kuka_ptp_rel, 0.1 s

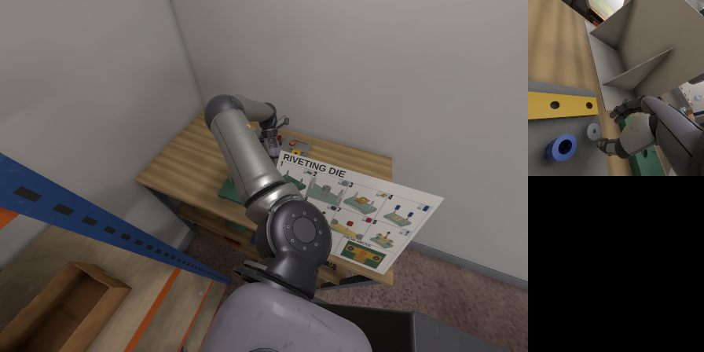R joints 106 34 -57 74 -143 85 -34, 216 -519 72, 0 1 -100, -61 79 1, 36, tips 13 15 104, 20 63 105, 5 64 105, -9 34 56. Torso joints 837. Base. Head -67 55. Camera 78 -70 648, 22 -52 -82, -92 -39 0

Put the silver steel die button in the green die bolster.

PTP_REL {A1 -0.76, A2 0.29, A3 0.67, A4 -0.42, A5 0.24, A6 -0.33, A7 0.15}
GRIP(35.8)
